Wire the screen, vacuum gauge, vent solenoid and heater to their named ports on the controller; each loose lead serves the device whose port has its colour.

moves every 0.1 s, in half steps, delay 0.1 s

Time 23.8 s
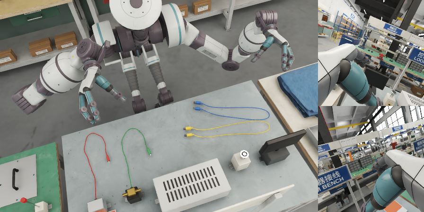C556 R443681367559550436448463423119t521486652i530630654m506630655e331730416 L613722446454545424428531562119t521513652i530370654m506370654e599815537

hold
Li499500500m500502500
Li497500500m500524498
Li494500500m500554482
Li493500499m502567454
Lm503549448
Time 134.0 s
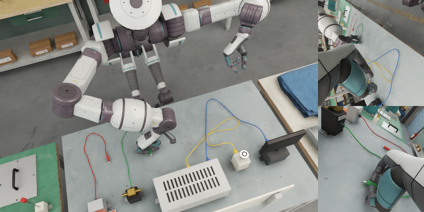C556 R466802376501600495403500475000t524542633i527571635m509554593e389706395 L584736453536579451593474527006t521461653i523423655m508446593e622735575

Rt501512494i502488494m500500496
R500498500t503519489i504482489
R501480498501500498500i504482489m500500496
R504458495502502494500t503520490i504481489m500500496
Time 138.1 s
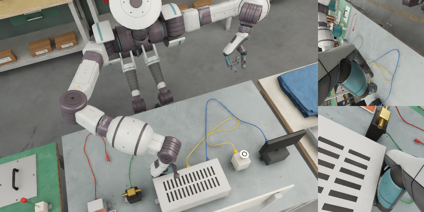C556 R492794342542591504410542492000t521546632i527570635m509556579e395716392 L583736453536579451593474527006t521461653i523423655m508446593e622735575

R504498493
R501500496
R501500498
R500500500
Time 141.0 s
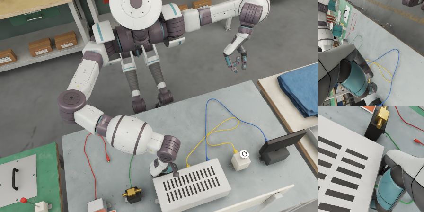C556 R491793343542591504410542491007t524539633i527578636m509554591e394715392 L584736453536579451593474527006t521461653i523423655m508446593e622735575

R496474511
R483456526499500502500m500500501
R459442545499498508500
R433440560498496512500e442454521
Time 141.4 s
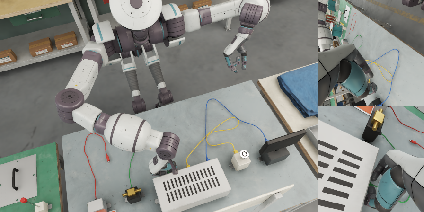C556 R489787346541591504409541491007t524539633i526578635m509554592e388710394 L584736453536579451593474527006t521461653i523423655m508446593e622735575

R416452560497496514500e430456525
R404468554497496514500e419470527
R393482546499496515500e418478529
R389492540499496516500
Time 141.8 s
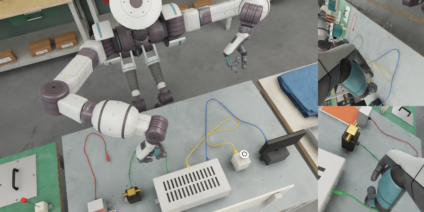C556 R470778359532595502406532487006t524539633i526578635m509554593e371703400 L584736453536579451593475527006t521461653i523423655m508446593e622735575

R387498535499496516500
R386506531499496516500
R385512526497496516500e420504536
R387520523497496516500e421506539
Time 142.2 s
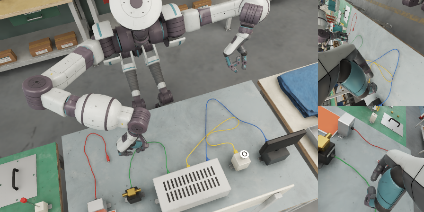C556 R443778367521598500404520483006t524539633i526578635m509554593e353703408 L584736453536579451593475527006t521461653i523423655m508446593e622735575

R386528518497496516500e426516538
R391538516496494518500e435520535
R401554513495494521500
R421560509493494521500
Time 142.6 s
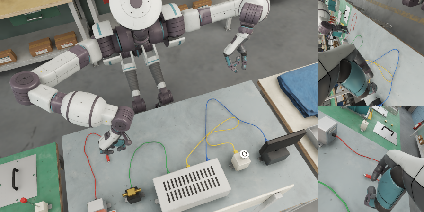C556 R422785370510599498403510479006t524539633i526578635m509554593e338708415 L584736453536579451593475527006t521461653i523423655m508446593e622735575

R454554504495496515500
R483538501497498509500
R497520501
hold
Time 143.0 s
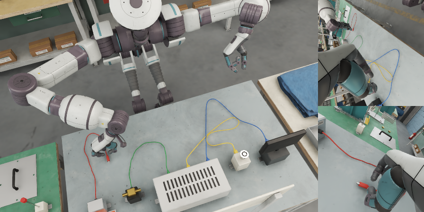C556 R412795370501600495403500477006t524539633i526578635m509554593e336711415 L584736453536579451593474527006t521461653i523423655m508446593e622735575

hold
hold
R501502498t500497500i500503500
R502504494t500496500
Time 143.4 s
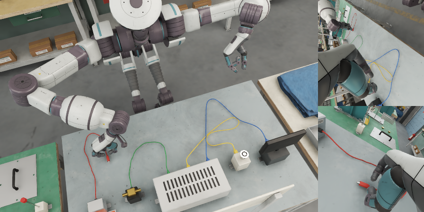C556 R412795371501600495403500477007t524539633i526578635m509554593e336712415 L584736453536579451593474527006t521461653i523423655m508446593e622735575

R501506492
R501506490501502498500
R501508490
R501508492
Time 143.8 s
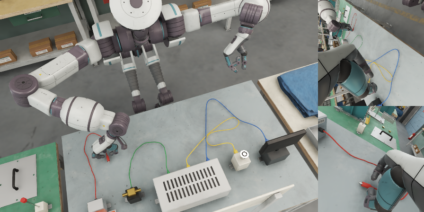C556 R413796369501600495402500478012t524536633i526581635m509554593e337712415 L584736453536579451593474527006t521461653i523423655m508446593e622735575

R501510496
R500510500e507494498
R500512500e505498498
R500510500
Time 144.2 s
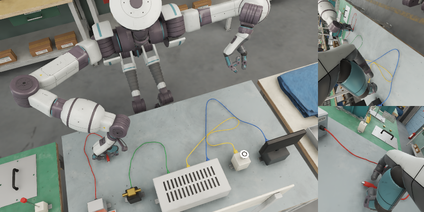C556 R413799368501600495403500478012t524536633i526581635m509554593e338712414 L584736453536579451593474527006t521461653i523423655m508446593e622735575

R498512499
R498512499
R500512500
R501512503
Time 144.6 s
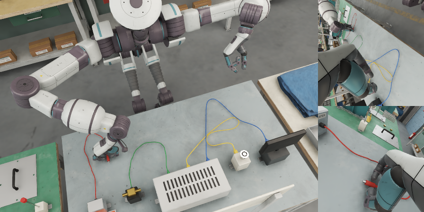C556 R413801368501600495402500478012t524536633i526581635m509554593e338713414 L584736453536579451593474527006t521461653i523423655m508446593e622735575

R499512502
R500512500
R500500500i499501500
Ri499501501
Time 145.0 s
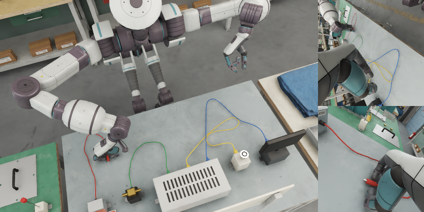C556 R413802368501600495402500478012t524535633i526580635m509554593e338714413 L584736453536579451593474527006t521461653i523423655m508446593e622735575

hold
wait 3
Rt500501500i500499500
R501500498t500505500i501496500
R501502496i501495500
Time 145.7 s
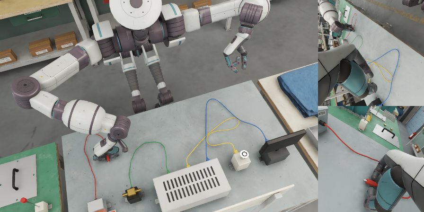C556 R413802368501600495402500478010t524536633i526580635m509554593e338714413 L584736453536579451593474527006t521461653i523423655m508446593e622735575

Ri501495500
Ri500495501
Rt500502500i500496501
Rt500502500i500495501
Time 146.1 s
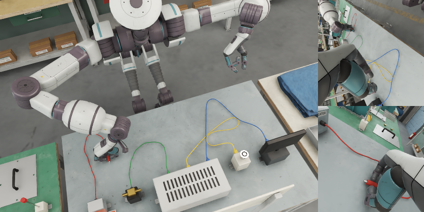C556 R413802368501600495402500478003t524540633i527573635m509554593e338714413 L584736453536579451593474527006t521461653i523423655m508446593e622735575

Rt500503500i501495500
Rt500504500i500499500
Rt501506497i501495497m500500499
Rt501514493i502488493m500500496
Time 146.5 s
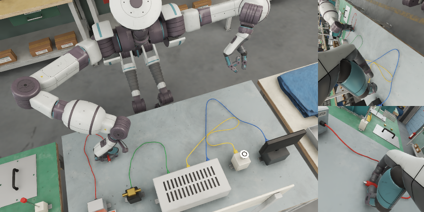C556 R413802368502600495402500478000t524543634i527571636m509554593e338714413 L584736453536579451593474527006t521461653i523423655m508446593e622735575

R500498500t503520488i504481488
R500480500m500500496
R504458499t503520489i504480488m500500496
R519436500501502496500m500500496
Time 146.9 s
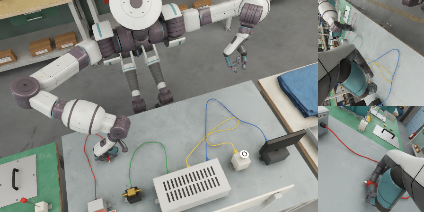C556 R413798368502600495402501478000t524544632i528570635m509555587e338713414 L584736453536579451593474527006t521461653i523423655m508446593e622735575

R537422498505502491500m500500496e510468501
R559428495507502485500m500500496e528464493
R578444495507502485500e540470482
R591462493505504485500m500500496e551480473
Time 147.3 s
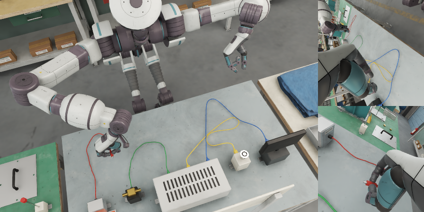C556 R428782367512599499403511480000t524544632i528569635m509555582e343706412 L584736453536579451593474527006t521461653i523423655m508446593e622735575

R596476490505504485500e562486468
R597490487505502485500e564494467
R598500485505502485500m500501498e566498468
R598510480506502483500e563506469
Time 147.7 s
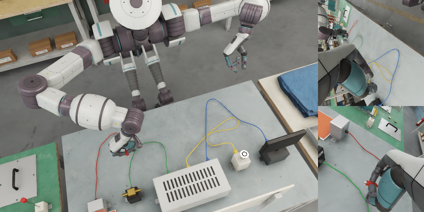C556 R447780365521598502404521483000t524544632i528569635m509555579e357705405 L584736453536579451593474527006t521461653i523423655m508446593e622735575

R595516475506502483500e563508471
R590526471505502485500
R586534464503504484500
R575544454504504482500
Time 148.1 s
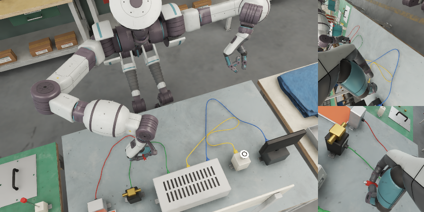C556 R467785359532595506406532486000t524544632i528569635m509556578e371708399 L584736453536579451593474527006t521461653i523423655m508446593e622735575

R564548443504502482500
R542542445503502486500e535528484
R524528453499502491500
R510512472
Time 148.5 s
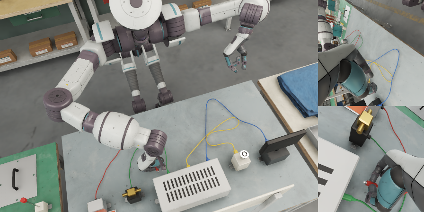C556 R478793348540591508410541488000t524544632i528569635m509556578e380714395 L584736453536579451593474527006t521461653i523423655m508446593e622735575

hold
hold
hold
hold
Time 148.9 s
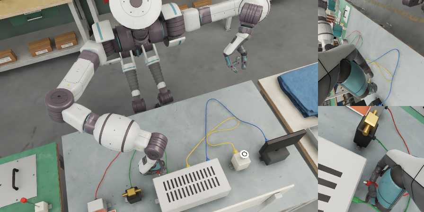C556 R478794347541591507410541488000t524544632i528569635m509556578e380715395 L584736453536579451593474527006t521461653i523423655m508446593e622735575

hold
R501500492502504501500
R501500484504510501500
R503500480504512501500
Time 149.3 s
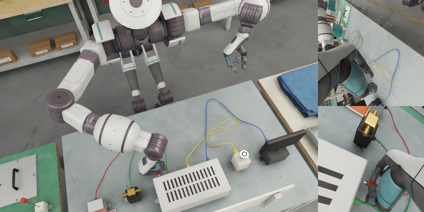C556 R478794345541591507409541491000t524544632i528569635m509556578e382715394 L584736453536579451593474527006t521461653i523423655m508446593e622735575

R501500477504510501500
R502498482
R502498488t505520490
R503498492
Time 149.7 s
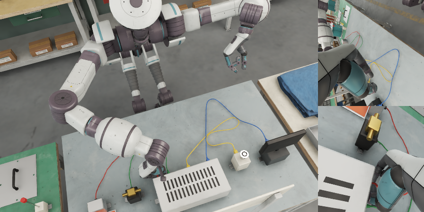C556 R478794341541591507409541496000t524544632i528569635m509556578e384716394 L584736453536579451593474527006t521461653i523423655m508446593e622735575

R503500492
R503500492
R501500490
R501500490
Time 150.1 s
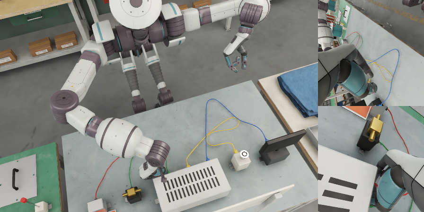C556 R479794340540591507409541496000t524545633i528569635m509556578e385716393 L584736453536579451593474527006t521461653i523423655m508446593e622735575

R503502491
R503502492
hold
hold
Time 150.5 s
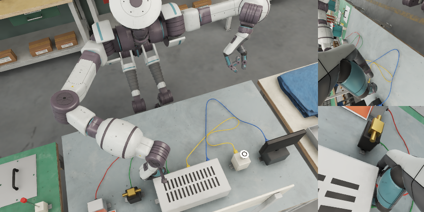C556 R479794340541591506409541496000t524545633i528569635m509556578e386717393 L584736453536579451593474527006t521461653i523423655m508446593e622735575

hold
R504500489
R507500485
R508502484
R508502482t504519489
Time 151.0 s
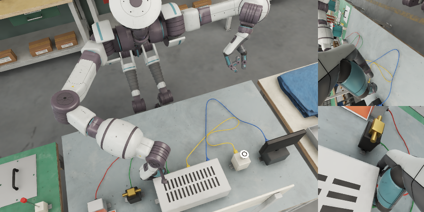C556 R480794338541591506409541496000t523545633i528570635m509556578e387717393 L583736453536579451593474527006t521461653i523423655m508446593e622735575

R508502484
R507500485
R507502485
R506504487
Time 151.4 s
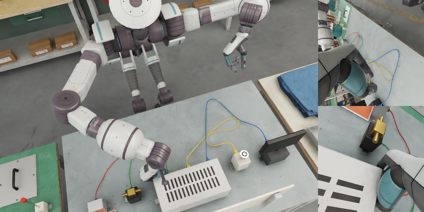C556 R480794338541591506409541496000t521546632i528570635m509556578e387717393 L583736453536579450593474527006t521461653i523423655m508446593e622735575

R506500489
R505498491502500501500
R504498493
R503500497
R501500498
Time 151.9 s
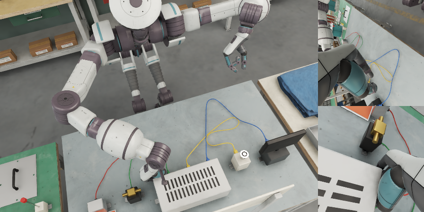C556 R480794338541591506409541497000t521545632i528570635m509556578e387717393 L583736453536579451593474527006t521461653i523423655m508446593e622735575

R500500500e502492501
hold
hold
hold
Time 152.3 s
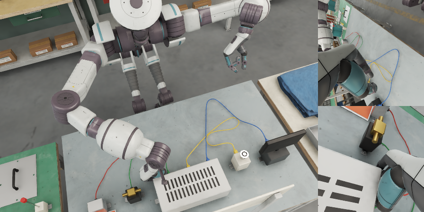C556 R480794338541591506409541496000t522545632i528570635m509556578e387716393 L584736453536579451593474527006t521461653i523423655m508446593e622735575

hold
R499500502
R499500504
hold
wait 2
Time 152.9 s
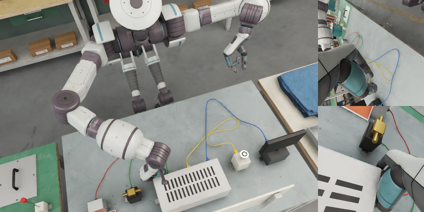C556 R480794338541591506409541496000t523545632i528569635m509556578e386716393 L584736453536579451593474527006t521461653i523423655m508446593e622735575

Rt502510495i501489494
Rt499500500i500499500
Rt500499500i501500500
Ri500501500
Rt500500499
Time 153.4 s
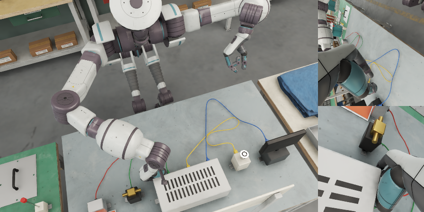C556 R479794338541591506409541496000t522543633i528571636m509556578e386716393 L584736453536579451593474527006t521461653i523423655m508446593e622735575

Rt500500499i500501499
Rt500496499i500505499m500500501
Rt501491501i499511499m500499507
Rt502490501i498511500m500498509
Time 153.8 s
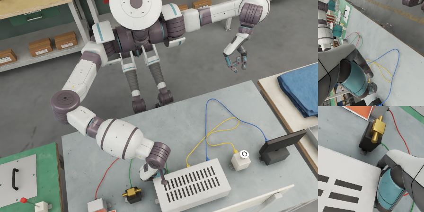C556 R479794339541591507409541496009t523537633i527578635m509555582e386716393 L584736453536579451593474527006t521461653i523423655m508446593e622735575

Rt502495501i499506501m500498509
R500500500m500500507
Ri500499500m500501505
Rm500501504
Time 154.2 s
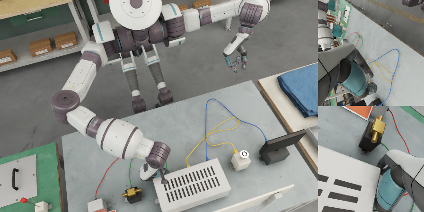C556 R479794339541591506409541496013t524534633i526582636m509554591e386716393 L584736453536579451593474527006t521461653i523423655m508446593e622735575

Rt501500500
R499488504
R496470511
R490452528
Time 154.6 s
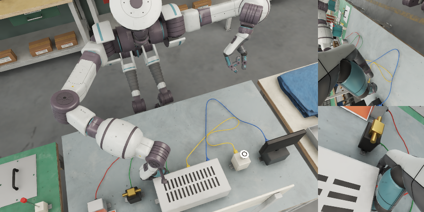C556 R479791340541591506409541496013t524534633i526581635m509554593e385715394 L584736453536579451593474527006t521461653i523423655m508446593e622735575

R484440547t500501500
R477432560e460458518
R476436566
R472440569
